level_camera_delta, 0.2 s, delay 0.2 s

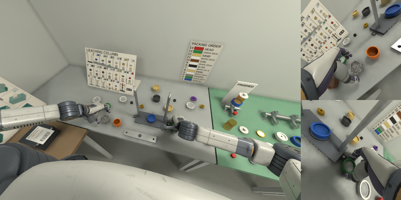R 151 631 291, 1 100 0, 6 0 100, 48, tips 15 14 124, 23 78 125, 6 78 125, -10 40 64, -21 39 58. L -295 586 341, 0 100 0, -45 0 -90, 76, tips 15 -1 124, 24 -92 125, 6 -92 125, -10 -40 66, -21 -39 60. Base. Head 15 51. Camera 649, 0 78 63, 100 0 0

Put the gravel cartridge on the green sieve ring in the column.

R487473479500499500484t503537490i499480496m499481494r500500495l501500497 L500500500500500500499t500500500i500500500m500500500r500500500l500500500 B500500500
